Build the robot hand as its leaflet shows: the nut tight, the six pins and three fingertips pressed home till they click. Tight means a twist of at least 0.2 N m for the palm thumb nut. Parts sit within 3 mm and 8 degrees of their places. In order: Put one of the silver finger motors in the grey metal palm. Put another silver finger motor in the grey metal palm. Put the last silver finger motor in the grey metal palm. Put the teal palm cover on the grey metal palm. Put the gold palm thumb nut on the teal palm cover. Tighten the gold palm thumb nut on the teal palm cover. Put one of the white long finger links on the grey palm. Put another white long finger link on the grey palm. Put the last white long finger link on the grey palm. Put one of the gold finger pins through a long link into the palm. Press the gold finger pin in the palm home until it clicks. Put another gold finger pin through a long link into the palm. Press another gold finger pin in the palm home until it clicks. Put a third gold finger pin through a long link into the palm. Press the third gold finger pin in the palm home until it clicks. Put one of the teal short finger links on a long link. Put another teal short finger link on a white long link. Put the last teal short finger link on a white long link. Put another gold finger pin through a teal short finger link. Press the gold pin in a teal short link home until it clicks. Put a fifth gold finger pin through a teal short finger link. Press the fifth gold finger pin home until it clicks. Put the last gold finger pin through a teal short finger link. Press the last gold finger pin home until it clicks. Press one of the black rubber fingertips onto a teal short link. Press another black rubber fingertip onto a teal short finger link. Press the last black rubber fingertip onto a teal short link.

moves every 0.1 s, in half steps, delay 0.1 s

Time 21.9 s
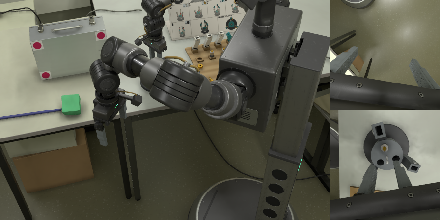C545 R482839667500600501433499574042e533744686 L454756482500600500458500409110e503674442

R607512567499510499500
R612518569500510500500
R609518566500510500500
R609518566499512499500
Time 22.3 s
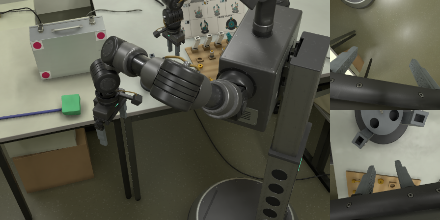C545 R501840679500600500438500578042e554744700 L455756482500600500458500409110e503674442

R607518567499512499500
R609520569500512500500e607500528
R607520567500510500500e605500521
R603522563500510500500
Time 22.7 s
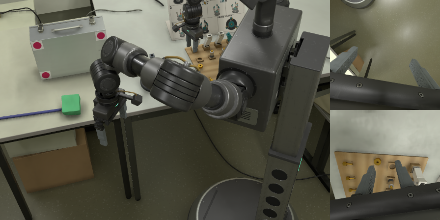C545 R526845694500600500445500584042e577745707 L455756482500600500458500409110e502674442

R596528556500510500500
R576530545500508500500
R554534533
R529530519500502500500
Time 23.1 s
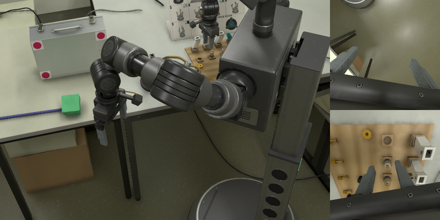C545 R545850705500600500451500587042e596747709 L455756482500600500458500409110e503674442

R511522508
R503512503
hold
R500500500
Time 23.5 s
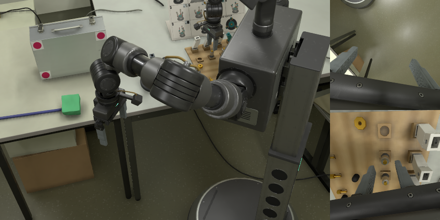C545 R549855708500600499452500588042e598749709 L454756482500600500458500409110e503674442

hold
hold
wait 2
R499500499
hold
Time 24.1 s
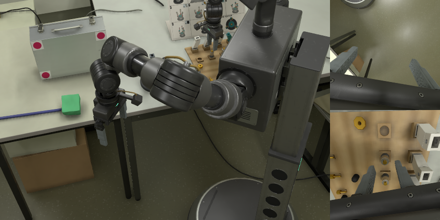C545 R549855708500600500452500588042e598749709 L455756482500600500458500409110e503674442

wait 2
R500510500
R500520500501500499500
R501532501
R500538500
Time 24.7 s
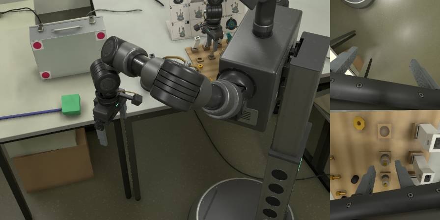C545 R549857708500600500452500588042e597750709 L455756482500600500458500409110e503674442

R500534500
R500522500
R500510500
hold
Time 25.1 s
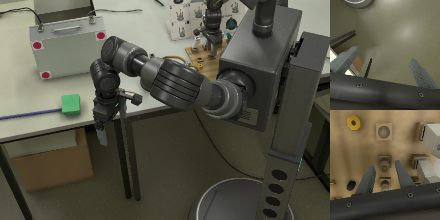C545 R549863708500600500452500588042e594753708 L455756482500600500458500409110e503674442

hold
R500500500500500500460
R500500500500500500460
R500500500500500500460
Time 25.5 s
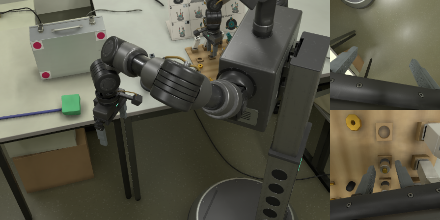C545 R549864708500600500452500588042e594753708 L455756482500600500458500409110e503674442

R501500499500500500462
hold
hold
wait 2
R500490500
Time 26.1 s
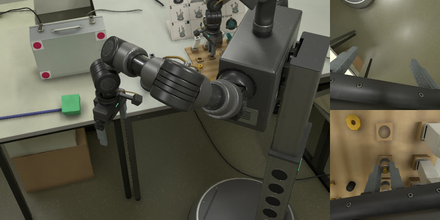C545 R549864708500600500452500588019e594753708 L455756482500600500458500409110e503674442

R500478500
R496460499500504500500
R489446495500508500500
R470442485500520500500
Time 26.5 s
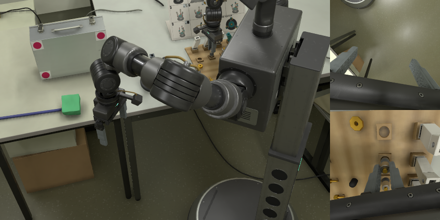C545 R548858708500600500453500588019e596751709 L455756482500600500458500409110e503674442

R451446475500536500500e468474502
R426456465500552500500e438484498
R409464456499566499500e419490494
R399474449499574499500
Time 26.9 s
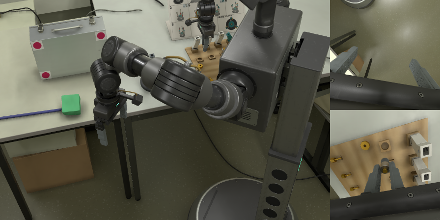C545 R540849703500600500475500597019e591747709 L455756482500600500458500409110e503674442

R397478448501576499500
R394476448501576499500
R393476447500578500500
R392476445500578500500
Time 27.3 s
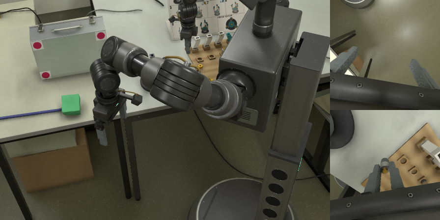C545 R515843692501600500534500594019e570747706 L455756482500600500458500409110e503674442

R394476445501578501500e403498459
R394476445500578500500e397484451
R397478448500578500500e400468442
R406486454500570500500e408482442
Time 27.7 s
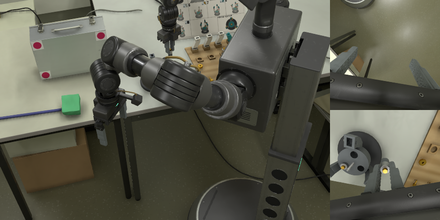C545 R493838681500600499579500562019e550746697 L455756482500600500458500409110e503674442

R420500462501558501500e428502448
R444518471500542500500e448522458
R461524482501528501500
R483526492501514501500
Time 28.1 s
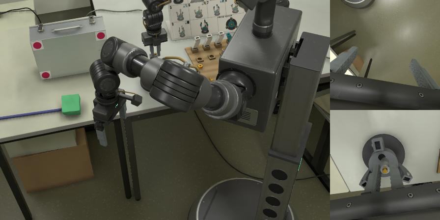C545 R479839673501600499596500529019e534746686 L454756482500600500458500409110e503674442

R494522497500506500500
hold
R500504500
hold
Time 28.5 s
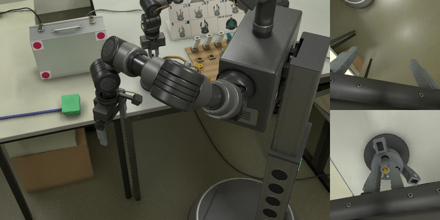C545 R477843673500600499597500524019e531749684 L455756482500600500458500409110e503674442

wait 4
R503498500
hold
hold
hold
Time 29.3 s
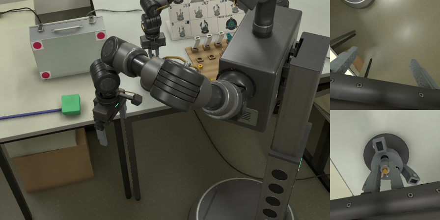C545 R477843673500600499597500524019e531749684 L455756482500600500458500409110e503674442

R500502500
R499504501
R499508501
R500510500
R500512500501500501500
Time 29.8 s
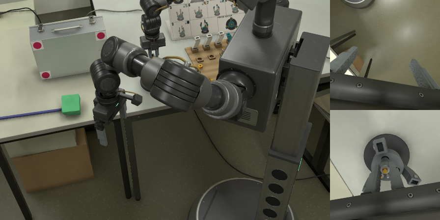C545 R477844673500600499597500524019e531750684 L455756482500600500458500409110e503674442

R501510501
R501510501
R500510500
R499510499
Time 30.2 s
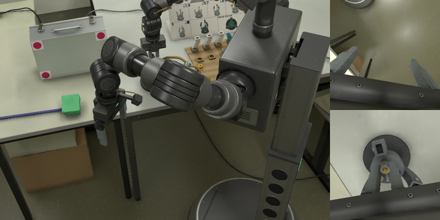C545 R477847673500600500597500524019e531751684 L455756482500600500458500409110e503674442

R500512500
R500510500
R500510500
R500510500
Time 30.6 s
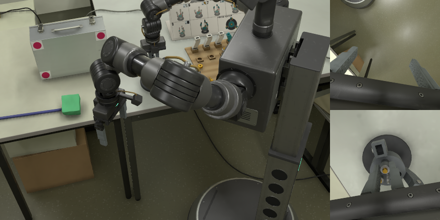C545 R477849673500600500597500524019e531753683 L455756482500600500458500409110e503674442

R501512501
R501510501
R500510500
R500510500
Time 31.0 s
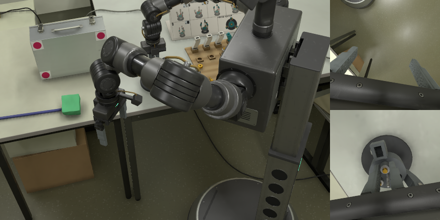C545 R477851673500600500597500524019e531754683 L455756482500600500458500409110e503674442

R500510500
R500510500
R500510500
R500508500
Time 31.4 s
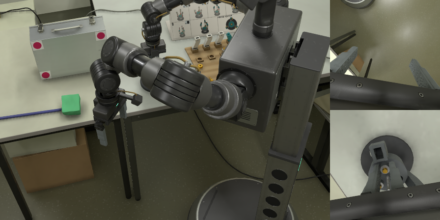C545 R477853673500600500597500524019e530756682 L455756482500600500458500409110e503674442

hold
hold
R500500500
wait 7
R500500500500500500515
hold
hold
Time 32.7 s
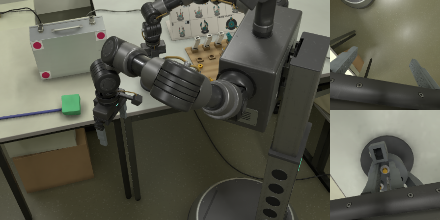C545 R477854673500600500597500524019e530756682 L455756482500600500458500409110e503674442

hold
hold
hold
R500490500
R501478501
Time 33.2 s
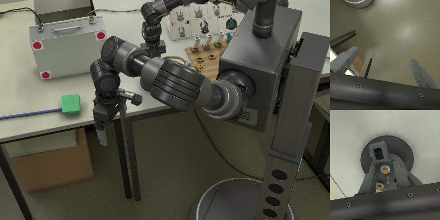C545 R477854673500600500597500524034e530756682 L455756482500600500458500409110e503674442

R507460504
R517448508500498500500
R539444518500494500500
R561452529500490500508
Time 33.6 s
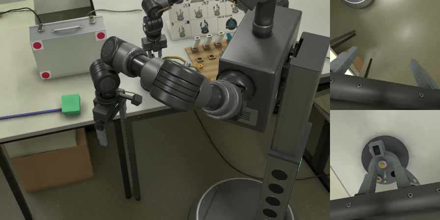C545 R479845674500600500597500525034e533751685 L454756482500600500458500409110e503674442

R590472542499484499500
R607492550499482499500
R618506556499480499500
R621512556500480500500
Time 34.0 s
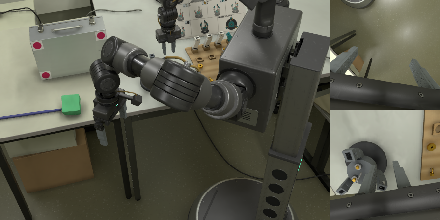C545 R498840683500600500593500536034e548746697 L455756482500600500458500409110e503674442

R621516556500480500500e614496546
R620516554500480500500e612494536
R623514554499478499500
R621514556499478499500
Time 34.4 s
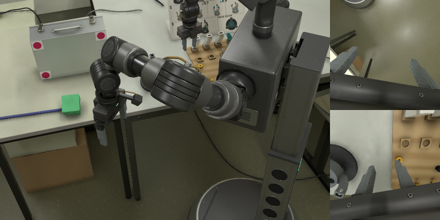C545 R523843694500600500587500549042e572746706 L455756482500600500458500409110e503675442

R621518556500480500500
R620516554500480500500
R614518552500482500500
R604522548500482500500
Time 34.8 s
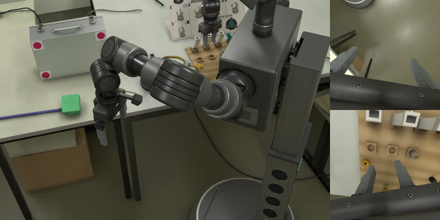C545 R545846704500600500580500560042e597746709 L455756482500600500458500409110e502674442

R583528538500486500500
R560532527500490500500
R534528516500494500500
R514522508
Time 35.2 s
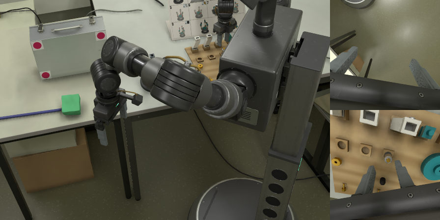C545 R564853712500600499573501569042e613747707 L455756482500600500458500409110e503674442

R503512503
hold
hold
hold
R500510500
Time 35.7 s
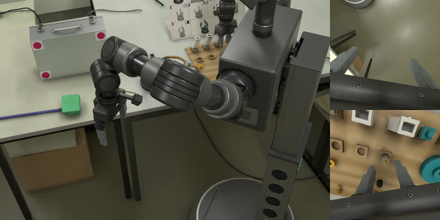C545 R565855713500600500572501569042e613748707 L455756482500600500458500409110e503674442

R501522499501500499500
R501534499
R499538499
R500534500
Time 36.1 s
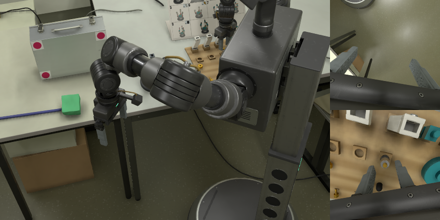C545 R565860713500600500572500569042e611749707 L455756482500600500458500409110e503674442

R500524500
hold
hold
hold
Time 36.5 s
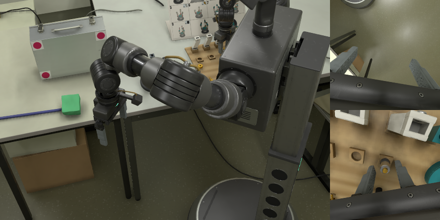C545 R565864713500600500572500569042e608752708 L455756482500600500458500409110e503674442

R500500500500500500460
R500500500500500500460
R500500500500500500460
hold
R500500500500500500474
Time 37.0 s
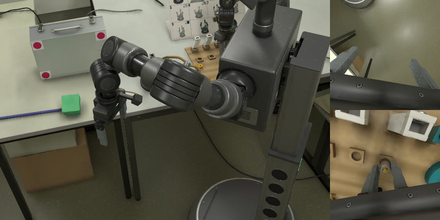C545 R565864713500600500572500569020e608752708 L455756482500600500458500409110e503674442

hold
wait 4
R500488500
R499476499
R494458497
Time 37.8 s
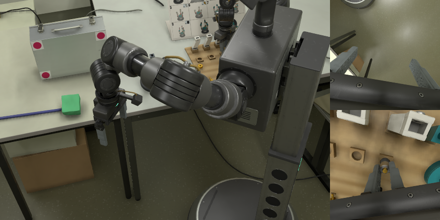C545 R565863713500600500572500569019e609751708 L455756482500600500458500409110e503674442

R489448492500498500500
R469440481500494500500
R447442468500490500500e472480506
R424452455500486500500e439484508
